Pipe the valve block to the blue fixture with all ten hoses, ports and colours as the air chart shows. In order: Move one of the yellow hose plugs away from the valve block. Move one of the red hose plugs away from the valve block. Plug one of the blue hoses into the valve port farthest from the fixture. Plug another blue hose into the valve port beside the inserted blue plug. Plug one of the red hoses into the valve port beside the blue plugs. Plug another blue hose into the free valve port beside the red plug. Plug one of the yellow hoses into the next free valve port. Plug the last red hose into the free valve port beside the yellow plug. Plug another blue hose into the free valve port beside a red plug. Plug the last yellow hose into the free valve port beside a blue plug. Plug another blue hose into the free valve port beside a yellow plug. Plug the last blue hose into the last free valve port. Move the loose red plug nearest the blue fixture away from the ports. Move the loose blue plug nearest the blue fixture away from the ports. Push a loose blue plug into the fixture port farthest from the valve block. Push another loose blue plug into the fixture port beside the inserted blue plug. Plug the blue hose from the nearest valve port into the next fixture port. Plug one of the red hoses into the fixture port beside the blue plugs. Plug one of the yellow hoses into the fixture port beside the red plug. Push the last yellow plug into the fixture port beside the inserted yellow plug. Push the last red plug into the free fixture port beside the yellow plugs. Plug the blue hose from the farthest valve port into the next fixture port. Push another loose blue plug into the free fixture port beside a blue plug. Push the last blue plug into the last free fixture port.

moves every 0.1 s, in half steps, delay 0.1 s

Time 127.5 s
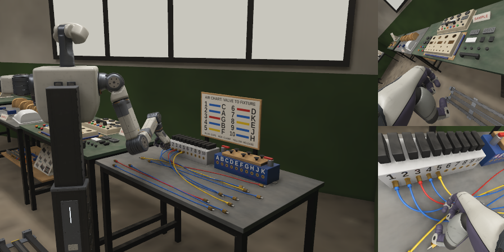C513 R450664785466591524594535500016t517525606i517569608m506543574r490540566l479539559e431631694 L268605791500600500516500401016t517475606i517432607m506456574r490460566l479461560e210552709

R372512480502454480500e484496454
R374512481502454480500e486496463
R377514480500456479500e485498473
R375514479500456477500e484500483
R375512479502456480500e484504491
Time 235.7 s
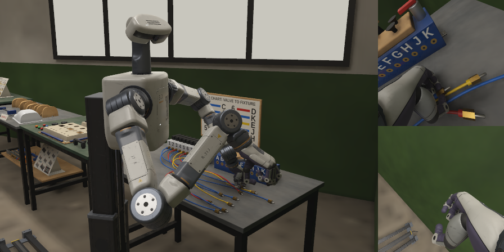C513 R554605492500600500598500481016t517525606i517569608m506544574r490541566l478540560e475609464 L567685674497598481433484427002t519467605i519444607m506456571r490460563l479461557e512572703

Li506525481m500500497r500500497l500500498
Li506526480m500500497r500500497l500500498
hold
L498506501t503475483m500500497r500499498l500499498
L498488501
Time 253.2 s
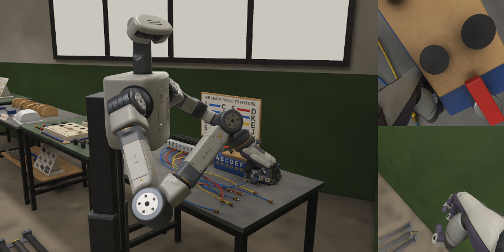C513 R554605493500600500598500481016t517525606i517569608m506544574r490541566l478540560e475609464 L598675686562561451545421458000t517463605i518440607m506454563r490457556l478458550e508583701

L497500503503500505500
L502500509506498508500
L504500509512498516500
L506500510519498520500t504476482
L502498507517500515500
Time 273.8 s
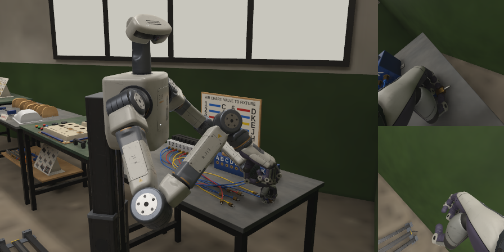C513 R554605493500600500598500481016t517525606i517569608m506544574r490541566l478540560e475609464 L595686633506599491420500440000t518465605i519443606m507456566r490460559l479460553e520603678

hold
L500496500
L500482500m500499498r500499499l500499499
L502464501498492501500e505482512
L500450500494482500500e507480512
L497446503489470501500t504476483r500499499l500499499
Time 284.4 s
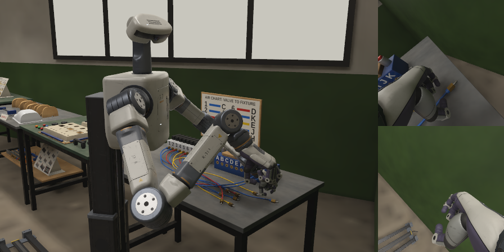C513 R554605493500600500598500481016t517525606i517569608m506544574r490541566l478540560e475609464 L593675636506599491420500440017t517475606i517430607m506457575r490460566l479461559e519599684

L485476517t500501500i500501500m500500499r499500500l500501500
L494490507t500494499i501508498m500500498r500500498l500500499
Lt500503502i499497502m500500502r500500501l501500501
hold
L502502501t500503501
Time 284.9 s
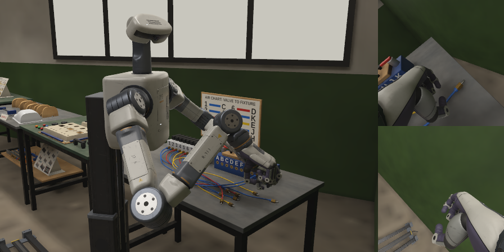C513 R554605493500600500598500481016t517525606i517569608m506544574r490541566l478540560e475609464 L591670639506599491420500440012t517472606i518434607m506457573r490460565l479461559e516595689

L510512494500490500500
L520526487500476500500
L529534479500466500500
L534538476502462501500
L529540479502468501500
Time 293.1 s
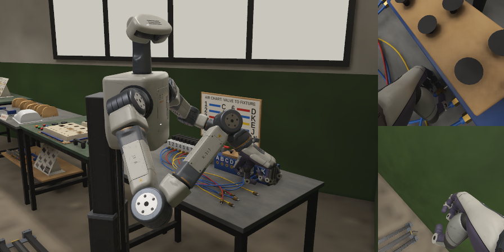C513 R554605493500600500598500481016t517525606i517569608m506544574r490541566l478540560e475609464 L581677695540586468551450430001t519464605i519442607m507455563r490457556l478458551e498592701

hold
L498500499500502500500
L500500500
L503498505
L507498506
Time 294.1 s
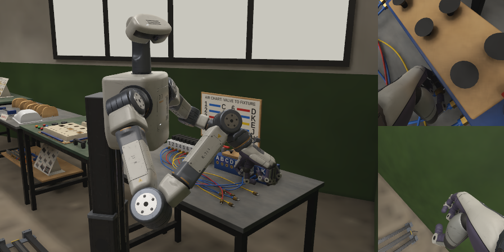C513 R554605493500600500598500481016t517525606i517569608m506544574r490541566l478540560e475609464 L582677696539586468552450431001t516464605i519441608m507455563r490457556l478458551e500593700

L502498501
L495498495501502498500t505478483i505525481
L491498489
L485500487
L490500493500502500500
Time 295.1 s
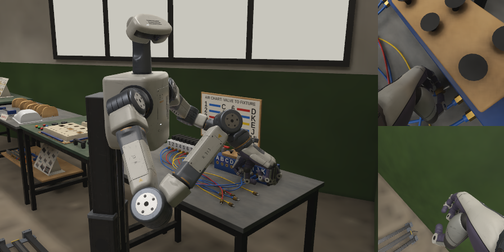C513 R554605493500600500598500481016t517525606i517569608m506544574r490541566l478540560e475609464 L579677694539586467551450430001t516464605i519442608m507455563r490457556l478458551e497592701

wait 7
Lt505477484
hold
hold
hold
hold
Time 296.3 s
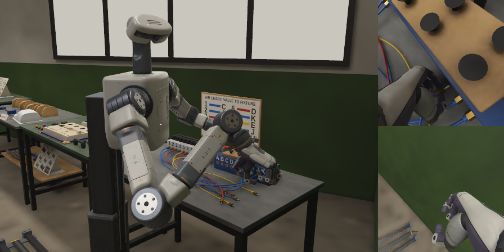C513 R554605493500600500598500481016t517525606i517569608m506544574r490541566l478540560e475609464 L579677694539586467551450430001t517464605i519442608m507455563r490457556l478458551e497592701

hold
hold
hold
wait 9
L504500501497492503500
L507500504494486507500
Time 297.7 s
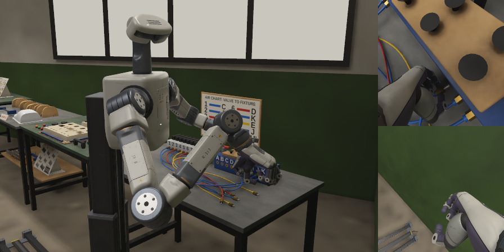C513 R554605493500600500598500481016t517525606i517569608m506544574r490541566l478540560e475609464 L579677694539586467551450430001t518464605i519442608m507455563r490457556l478458551e497592701

L509500505493484509500
L507500504494484507500
L505498504497490503500
hold
hold
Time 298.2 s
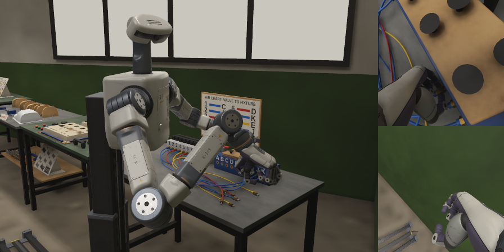C513 R554605493500600500598500481016t517525606i517569608m506544574r490541566l478540560e475609464 L581677695539587468562450439001t518464605i519442608m507455563r490457556l478458551e501594699

hold
hold
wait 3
L499500502501502498500
L503500505t504477485i506525480
L508500509
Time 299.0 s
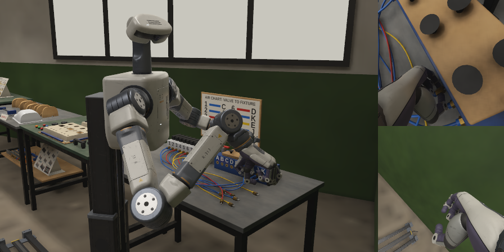C513 R554605493500600500598500481016t517525606i517569608m506544574r490541566l478540560e475609464 L581677695539586468561450439001t518464605i519442608m507455563r490457556l478458551e501594699

L510498507500498500500
L510498507
L509498507500498500500
hold
hold
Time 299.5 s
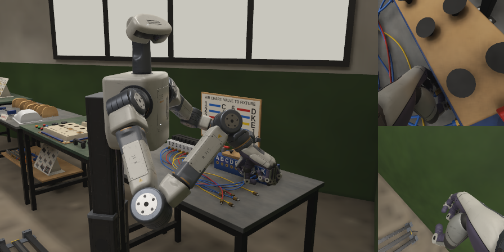C513 R554605492500600500598500481016t517525606i517569608m506544574r490541566l478540560e475609464 L583677697539586468562450439001t518464605i518442607m507455563r490457556l478458551e502594698

L505498505500500500500
L505498505499500498500
L508498509486496484500
L511498512471492469500
L512496516461492462500
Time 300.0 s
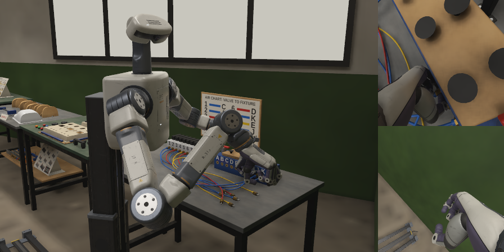C513 R554605492500600500598500481016t517525606i517569608m506544574r490541566l478540560e475609464 L584676697546581464559441445001t518464605i518442607m507455563r490457556l478458551e500594699

L511494513461492468500
L513496514498492506500
L515498513538494542500
L516496511515496519500e532510482
L515494513468498472500e461512506
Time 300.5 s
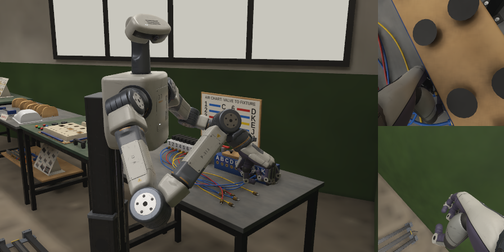C513 R553605492500600500598500480016t517525606i517569608m506544574r490541566l478540560e475609464 L585676698548580464563440451001t515464605i518441607m507455563r490457556l478458551e500594699

L510494515484500483500
L510494515532502526500
L515496513523504513500
L516498511480504469500
L509496513466504459500
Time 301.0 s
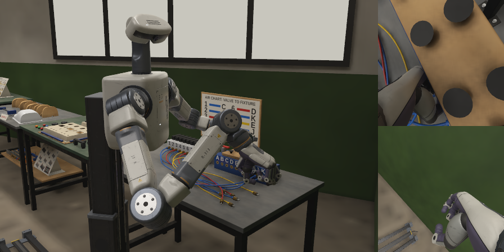C513 R554605492500600500598500481016t517525606i517569608m506544574r490541566l478540560e475609464 L586677698552576460560435453001t515464605i518442607m507455563r490457556l478458551e500596698

Li506524482
hold
L510496509501500498500
hold
hold
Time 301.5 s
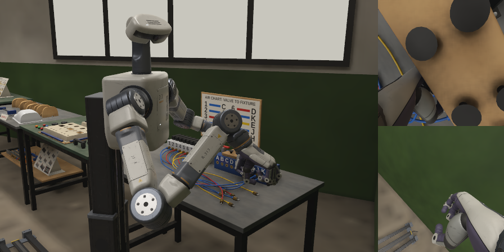C513 R554605492500600500598500481016t517525606i517569608m506544574r490541566l478540560e475609464 L586676698561563451549422461001t515464605i519442607m507455563r490457556l478458551e493596700

L504496507501502496500
L499496502504504495500
L495496496505506495500
L491496493504506495500
L491496493
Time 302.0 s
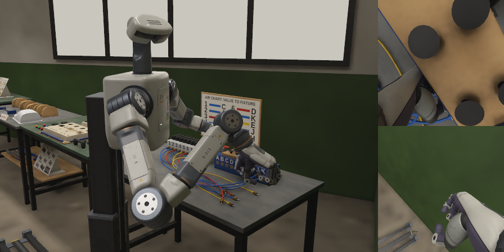C513 R554605493500600500598500481016t517525606i517569608m506544574r490541566l478540560e475609464 L585676698561562451546422458001t517465606i519442606m507455563r490457556l478458551e491595701

hold
hold
hold
L500498500503498505500
L505498505506496510500
L508498509512496518500
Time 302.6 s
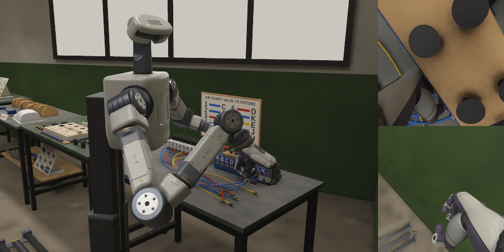C513 R554605493500600500598500481016t517525606i517569608m506544574r490541566l478540560e475609464 L585676698561562451545422457001t518465606i519442606m507455563r490457556l478458551e491595702

L508498509517496521500t506476484i506523483
L503498505517500513500
L500498500513504504500t505481488i504519488
L498498499506504500500t501493497i501507497
Lt499501500i500499500
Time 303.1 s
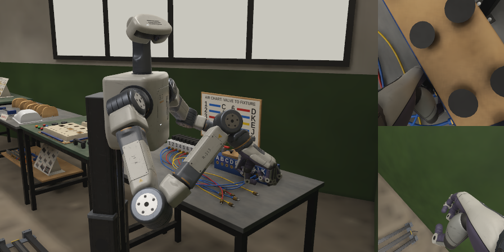C513 R554605493500600500598500481016t517525606i517569608m506544574r490541566l478540560e475609464 L585676698553574460554433449001t517465606i519442607m507455563r490457556l478458551e496595700

Lt499503501i500497500
Lt500505500i500496499
L500500500t500510499i499491499m500501505r500502504l500501501
Lt500508500i498490500m500500506l501502505
Lt500504500i499494501m500500506r500502507l500501504
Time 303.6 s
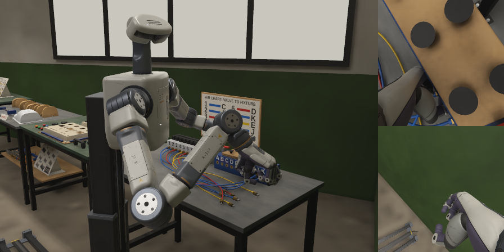C513 R554605493500600500598500481016t517525606i517569608m506544574r490541566l478540560e475609464 L585676698553574460554434448010t517471606i518437607m507455564r490457556l478459551e496595700

Li500499501m500500506r500500504l500501503
L498498499r500500502l500500502
L496494501i500501500m500501504r500500502
L482482505502502501500r500500502l500500502
L470468504502506501500
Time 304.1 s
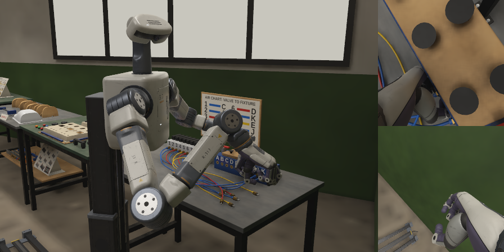C513 R554605493500600500598500481016t517525606i517569608m506544574r490541566l478540560e475609464 L585676699553574460554434448017t517475606i517431608m507456573r490459563l478460556e495594701

L467464493509518498500r500500502l500500502
L474466476515532498500
L479468465519542497500l501500501e491452524
L482470460521548498500r500501501
L481474457523550498500l501501501
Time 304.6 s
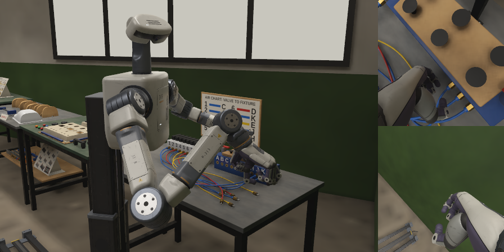C513 R554605493500600500598500481016t517525606i517569608m506544574r490541566l478540560e475609464 L577667695546578457540439431016t517475606i517431608m507456574r490459565l478460559e490583708

L479480457524550496500
L477488456524550496500
L477498456524550496500
L477504456524550496500
L477508456524550496500
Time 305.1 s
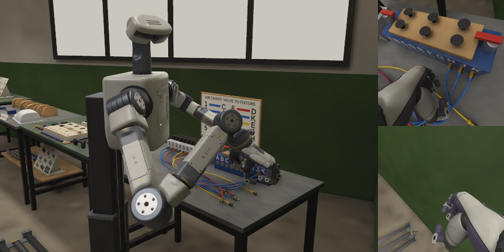C513 R554605493500600500598500481016t517525606i517569608m506544574r490541566l478540560e475609464 L571663683528587459500457410016t517475606i517431608m507456574r490460566l479461560e489576711

L475512456523550498500
L473514455523550498500
L473512455524552496500
L473512455522550496500
L474512453524550496500
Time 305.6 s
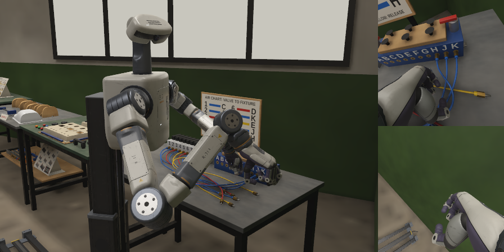C513 R554605493500600500598500481016t517525606i517569608m506544574r490541566l478540560e475609464 L563666672513595470456478413016t517475606i517431608m507456574r490460566l479461560e488578710

L475512456524548496500
L477512458522546496500
L477512462519542497500
L482508470515534498500
L486506475511526499500
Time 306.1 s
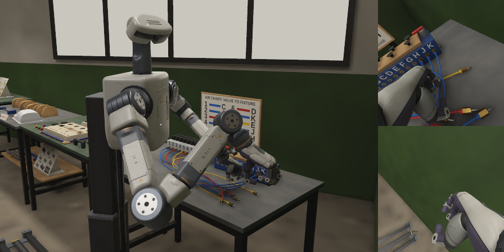C513 R554605493500600500598500481016t517525606i517569608m506544574r490541566l478540560e475609464 L557670661506599486422496437016t517475606i517431608m507456574r490460566l479461560e487583709

L491504487506514500500
hold
hold
L499514489496512505500
L498528477494524513500
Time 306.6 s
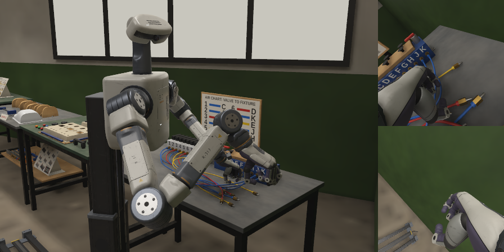C513 R554605493500600500598500481016t517525606i517569608m506544574r490541566l478540560e475609464 L555670658505599491415500447016t517475606i517431608m507456574r490460566l479461560e486584708

L497536468493532517500
L495538465491534518500
L496540472492528514500
L499540481495518509500e513516489
L498538491498510506500e510518488
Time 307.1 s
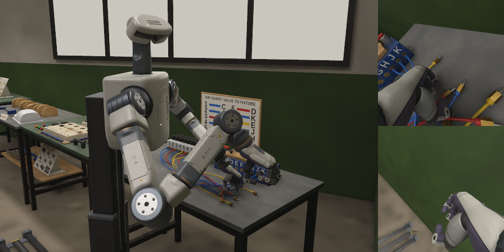C513 R554605493500600500598500481016t517525606i517569608m506544574r490541566l478540560e475609464 L553680650489598486405485471016t517475606i517431608m507456574r490460566l479461560e489587706

L499532498t501495500i501505500
L498518499
hold
L494510498i500503501
Li500503501
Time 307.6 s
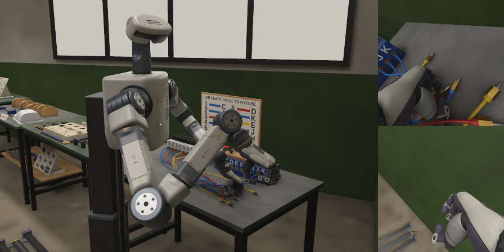C513 R554605493500600500598500481016t517525606i517569608m506544574r490541566l478540560e475609464 L553685649487598486404484475010t517471606i518435606m507456574r490460566l479461560e490590704

Lt500498500i500503501
Lt500497500i500503501
Lt500496500i500503501
Li500504501
Lt500497498i500503499
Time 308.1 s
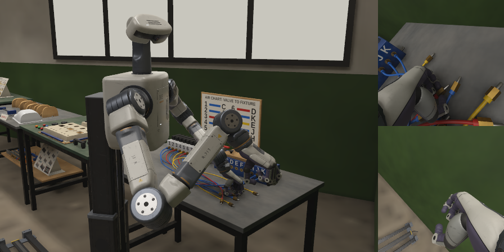C513 R554605493500600500598500481016t517525606i517569608m506544574r490541566l478540560e475609464 L554685649487598486404484475006t517468607i518438607m507456574r490460566l479461560e490590704

Lt502486492i503513493m500500498r500500498l500499498
Lt503477485i505521486m500500497r500500497l501500497
Lt504475483i505523484m500500497
Li504522486m500500497r500500497l501500497
Lm500500497r500500497
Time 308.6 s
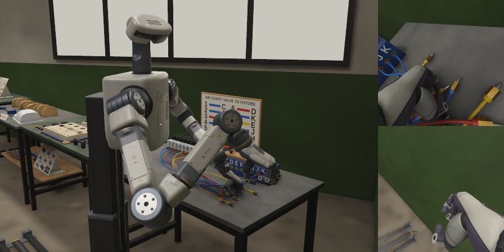C513 R554605493500600500598500481016t517525606i517569608m506544574r490541566l478540560e475609464 L553685649487598486404484475001t518465605i519440605m507456571r490460564l479461557e490591704

Lm500500497l500500498
Lm500500497r500500497l500500498
L493508502
L493496502i505523485m500500497r500499497l500499498
L495480503499496504500
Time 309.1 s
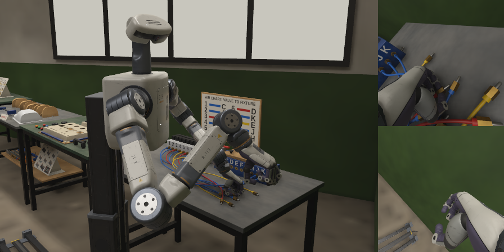C513 R554605493500600500598500481016t517525606i517569608m506544574r490541566l478540560e475609464 L553685649487598486404484476001t518464605i518440606m507456567r490460560l479461554e490590704

L499464502498486501500i505523484m500500497r500499498l500499498
L500454500495476503500
L499450502493464502500m500499498r499499498l500499499
L500450506491454504500
L505462520491450504500
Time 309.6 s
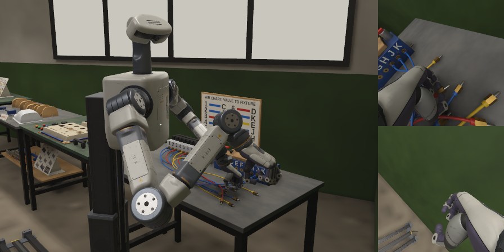C513 R554605493500600500598500481016t517525606i517569608m506544574r490541566l478540560e475609464 L553676649488597480410481460001t518464606i519440606m507456563r490459557l479459552e489586707

L508478531491448504500r500498499l500499499
L511490543491446504500
L511498549490446506500
L511502549490448506500
L511502549491446504500e501488504
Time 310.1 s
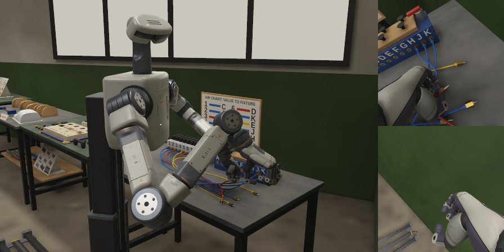C513 R554605493500600500598500481016t517525606i517569608m506544574r490541566l478540560e475609464 L555670657498595467440473425001t518464606i519440606m507455563r490457556l478458550e488582709

L511504549491446504500
L513502549491446504500
L509502548491448504500
L509502548491446504500
L511502549491446504500
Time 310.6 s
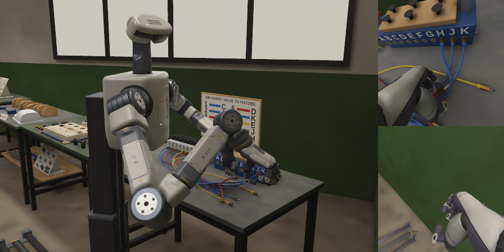C513 R554605493500600500598500481016t517525606i517569608m506544574r490541566l478540560e475609464 L559670670513591461483463408001t518464606i519440606m507455563r490457556l478458550e488581709

L512502547489446503500
L511502549489446503500
L512502547491446504500
L512502545491448504500
L514502547491448504500
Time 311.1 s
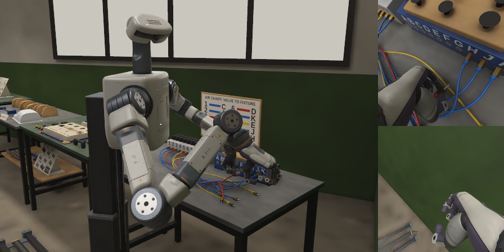C513 R554605493500600500598500481016t517525606i517569608m506544574r490541566l478540560e475609464 L562671683530588463530455416001t518464606i519440606m507455563r490457556l478458550e488582709

L515504548491450504500
L518508545491456504500e510514493
L525520543495472503500
L534526541
L534520535503506497500
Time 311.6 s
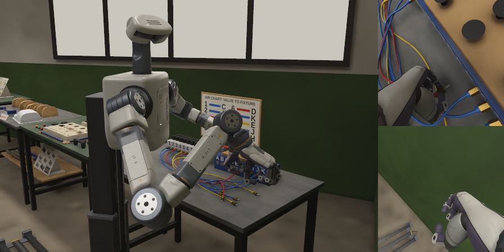C513 R554605493500600500598500481016t517525606i517569608m506544574r490541566l478540560e475609464 L567673695541586471561450439001t518464605i519440606m507455563r490457556l478458550e490586707

L531506532506514493500
L517498519505512495500
L507498506
hold
hold
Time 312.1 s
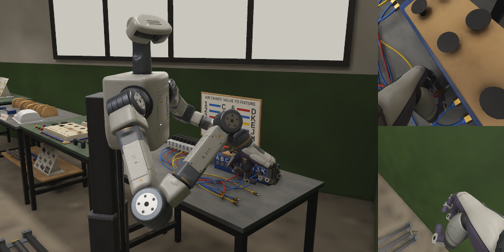C513 R554605493500600500598500481016t517525606i517569608m506544574r490541566l478540560e475609464 L573676702541586470556450433001t518464605i519440606m507455563r490457556l478458550e492589704

hold
hold
hold
hold
hold
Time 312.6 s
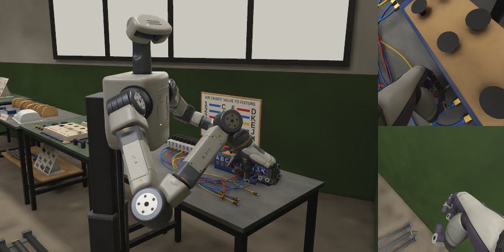C513 R554605493500600500598500481016t517525606i517569608m506544574r490541566l478540560e475609464 L573676702541586471556451433001t518464605i519440606m507455563r490457556l478458550e492589704

hold
Lt502477484i505523483
hold
hold
hold
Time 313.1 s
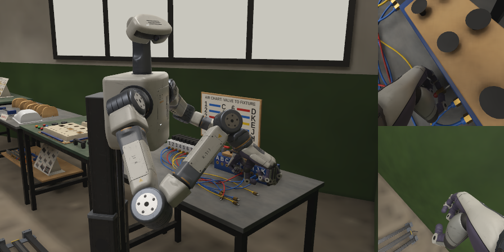C513 R554605493500600500598500481016t517525606i517569608m506544574r490541566l478540560e475609464 L573676702541586471556451433001t517464606i519440606m507455563r490457556l478458550e492589704

hold
hold
L500500500498500499500
hold
L503500503499498502500
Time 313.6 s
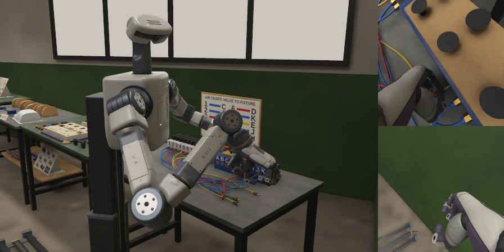C513 R554605493500600500598500481016t517525606i517569608m506544574r490541566l478540560e475609464 L574676701541586470556450434001t517464606i519440607m507455563r490457556l478458550e492589704

L509502507499496502500
L510502507
L510500507
L510500509498498501500
L510500507498496501500
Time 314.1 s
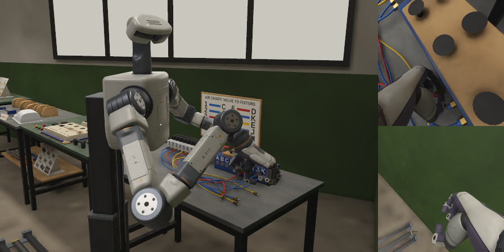C513 R554605493500600500598500481016t517525606i517569608m506544574r490541566l478540560e475609464 L575676703541586470557450435001t517464605i519440607m507455563r490457556l478458550e494591703

L509498505
hold
L505498504500500500500
hold
L506498502t505478485i505524482
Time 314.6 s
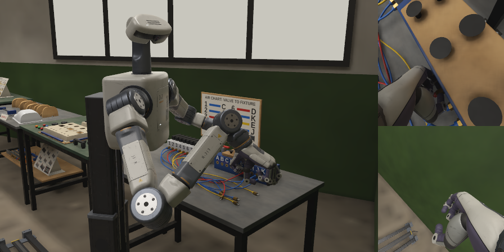C513 R554605493500600500598500481016t517525606i517569608m506544574r490541566l478540560e475609464 L576676704541586470559450437001t516463605i518440607m507455563r490457556l478458550e495591703

hold
hold
L510500507483498485500
L513500512467496470500
L513496514458494463500
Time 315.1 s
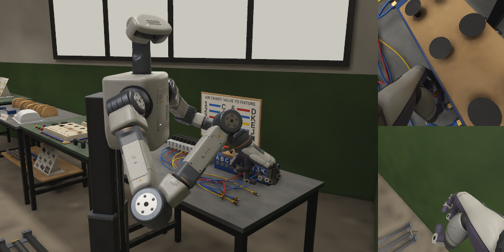C513 R554605493500600500598500481016t517525606i517569608m506544574r490541566l478540560e475609464 L576676704544583467558445440001t516463605i519440607m507455563r490457556l478458550e493591703

L513496512461492470500
L514496510498492506500
L516496509538494542500e564520470
L516494509515496519500e527524479
L514496510466496472500e463520498
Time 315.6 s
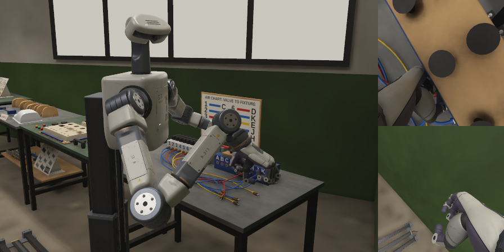C513 R553605493500600500598500480016t517525606i517569608m506544574r490541566l478540560e475609464 L578676705550578462559437449001t514463605i519440607m507455563r490457556l478458550e493593702

L511494513483500481500
L511494513533504524500
L516496511527504516500e532500490
L516500511479504471500t509478485i506524480e464510502
L511498513464504457500t508477484i505523483
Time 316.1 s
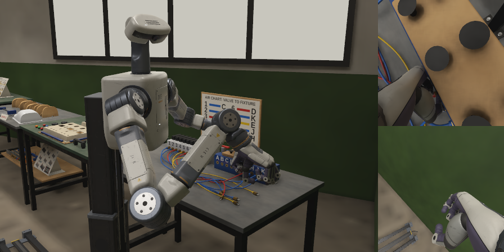C513 R553605493500600500598500481016t517525606i517569608m506544574r490541566l478540560e475609464 L578676705548579463560439448001t513463605i519440607m507455563r490457556l478458550e493595701

hold
L511496513496500493500
hold
hold
L511496505525496530500
